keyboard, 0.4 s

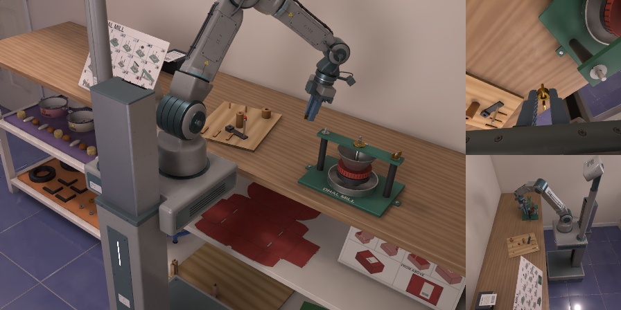R 278 757 1453, -25 97 -7, 26 0 -97, 17. Base. Camera 929, 2 53 85, 100 -4 0

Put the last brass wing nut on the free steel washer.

> d48 r22 s46 e1 x16
